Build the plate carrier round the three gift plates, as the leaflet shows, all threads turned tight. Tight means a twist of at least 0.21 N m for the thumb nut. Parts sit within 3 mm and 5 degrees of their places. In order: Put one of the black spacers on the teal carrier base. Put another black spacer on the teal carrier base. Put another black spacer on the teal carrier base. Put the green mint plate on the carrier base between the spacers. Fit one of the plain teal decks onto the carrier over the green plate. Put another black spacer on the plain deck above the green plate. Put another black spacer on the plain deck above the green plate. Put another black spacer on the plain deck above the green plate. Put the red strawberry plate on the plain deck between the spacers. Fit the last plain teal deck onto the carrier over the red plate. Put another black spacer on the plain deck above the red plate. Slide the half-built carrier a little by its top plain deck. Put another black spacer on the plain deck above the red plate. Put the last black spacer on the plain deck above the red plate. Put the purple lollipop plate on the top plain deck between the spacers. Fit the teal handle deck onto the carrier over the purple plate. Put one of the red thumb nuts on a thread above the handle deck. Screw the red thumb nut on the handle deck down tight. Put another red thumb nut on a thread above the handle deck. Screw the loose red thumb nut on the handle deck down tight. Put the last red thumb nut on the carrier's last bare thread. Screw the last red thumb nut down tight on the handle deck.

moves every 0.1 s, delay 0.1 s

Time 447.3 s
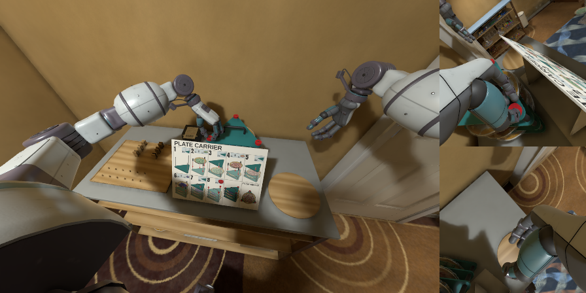C545 R605599376429570491570571505044t522526653i530590654m506590654e647546266 L488613385501600500405501530020t522460651i530421654m506418654e377575330 E522546

Lt499517503i500496501m500498501
Lt499517503
L497502503t499516502i500501500
L498493503500500500500t499500500
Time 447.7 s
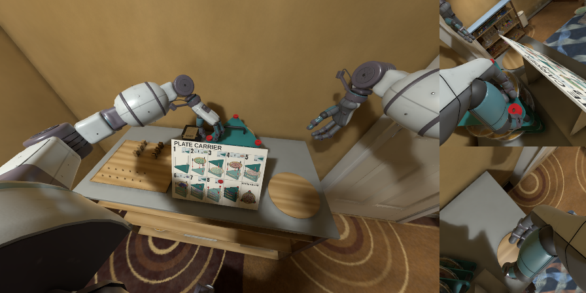C545 R605599376429570491570571504044t522526653i530590654m506590654e647546267 L488614385500600500405500530041t521475654i530413655m505413655e376576330 E522546

L499490504500495500500t500493500
L501493506500489500500t500492499
L500496507500486500500
L499499509500484500500
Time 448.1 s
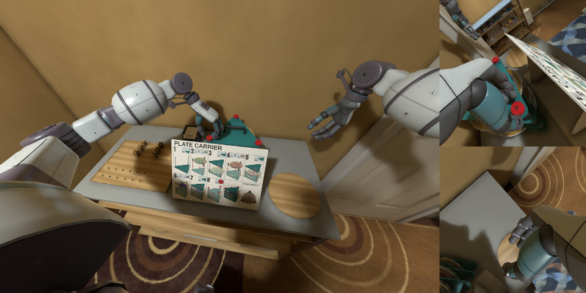C545 R605599376429570491570571505044t522526653i530590654m506590654e647546266 L487611387500600500403500522039t521473654i530414655m505413655e376574329 E522546

L498502509500484500500t500499500
L499504508501486500500
L500506504501491500500
L500509501
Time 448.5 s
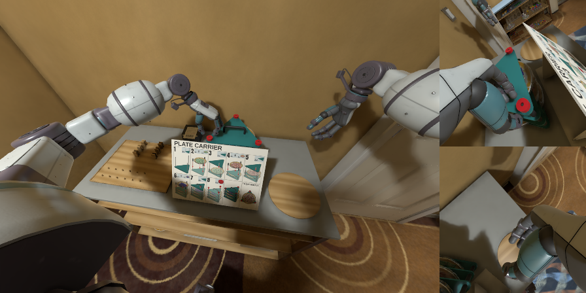C545 R605599376429570491570571505044t522526653i530590654m506590654e648546266 L487611391500600500400500500037t521471653i530414655m505413655e373573327 E522546

L500507500
L500504501
hold
hold
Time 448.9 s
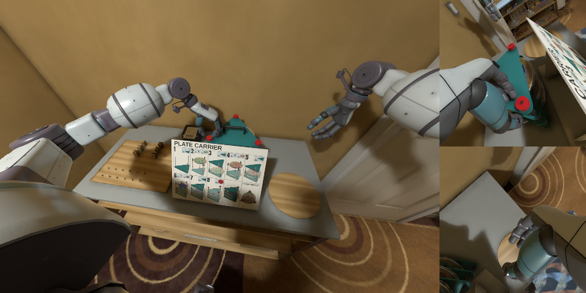C545 R605599376429570491570571505044t522526653i530590654m506590654e648546266 L487614391500600500400500497036t521470653i530414655m505413655e372574326 E522546

hold
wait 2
L501500500
hold
hold
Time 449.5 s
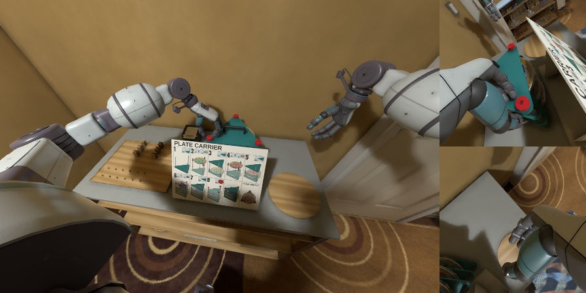C545 R605599376429570491570571505044t522526653i530590654m506590654e648546266 L487614391500600500400500497036t521470653i530414655m505413655e372574326 E522546

hold
L500500497
L500500493
L500501491
L500502489500500499500
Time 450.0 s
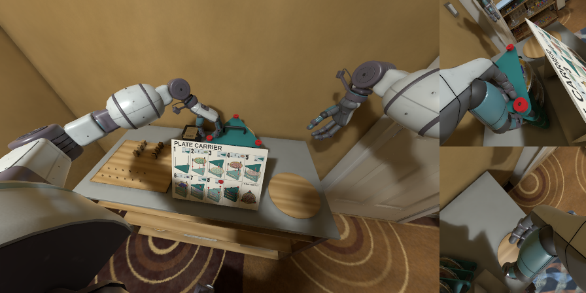C545 R605599376429570491570571505044t522526653i530590654m506590654e648546266 L487614389500600501400500497036t521470653i530414655m505413655e372574326 E522546

L500502490
L501501493499497500500
L501500497499484500500
L501501499500470500500
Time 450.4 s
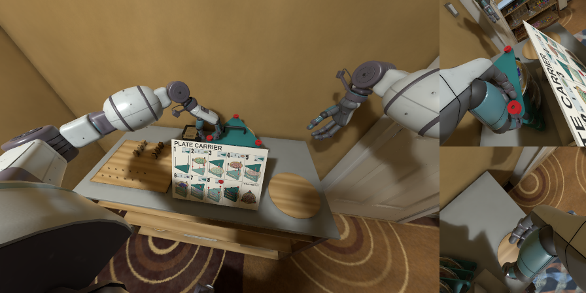C545 R605599376429570491570571505044t522526653i530590654m506590654e648546266 L488614386501600500400501492036t521470653i530414655m505413655e370574324 E522546

L500500499500463500500
L500499499501461500500
L501499500501461500500
L501500501501460500500
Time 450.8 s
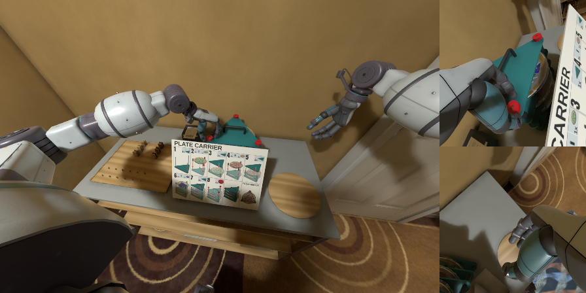C545 R605599376429570491570571505044t522526653i530590654m506590654e648546266 L488614386500600500420500441036t521470653i530414655m505413655e365571320 E522546

L501501502501459500500
L501500502501458500500
L501500501501457501500
L500500501501457501500
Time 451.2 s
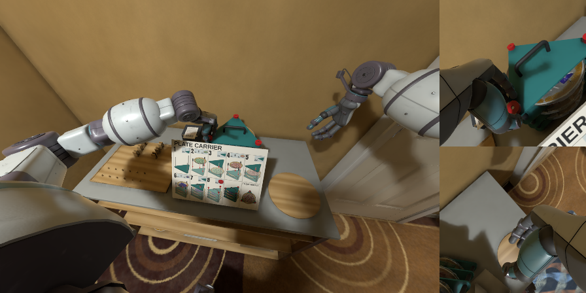C545 R605599376429570491570571504044t522526653i530590654m506590654e648546266 L488615386502600500469500405036t521470653i530414655m505413655e369577322 E522546

L500500501501458502500
L500500501500458502500
L501500500500467502500
L501500500500484502500
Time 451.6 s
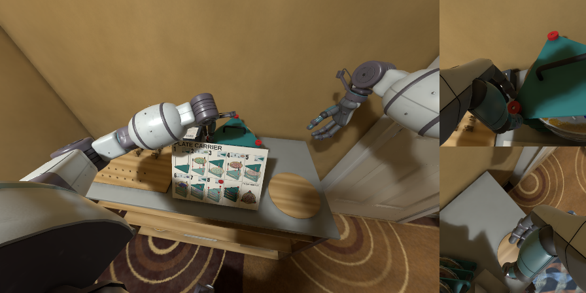C545 R605599376429570491570571505044t522526653i530590654m506590654e648546266 L488614387503600501530500405036t521470653i530414655m505413655e385589328 E522546

hold
L499500499500499502500
hold
hold
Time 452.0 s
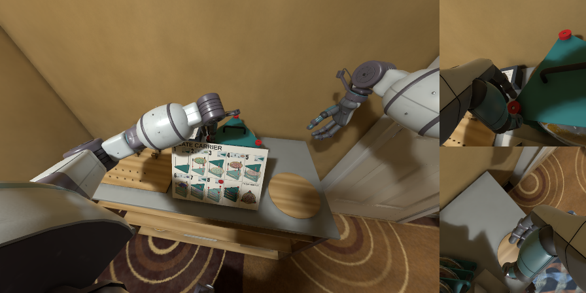C545 R605599376429570491570571505044t522526653i530590654m506590654e648546266 L488614387501600501538501407036t521470653i530414655m505413655e391592331 E522546

Lt500496500i500504500m500504500
Lt500495500i500506500m500506500
Lt500495500i500506500m500506500
Lt500500499i500506500m500506500
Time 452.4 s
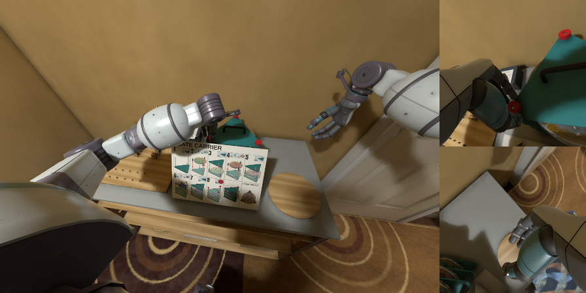C545 R605599376429570491570571504044t522526653i530590654m506590654e647546266 L488614387500600501538501407029t521468654i530418655m506418655e391592331 E522546

Lt500501500i500506500m500506500
Li500501500m500506500
Lm500506499
Lt500498499i500503499m500501499
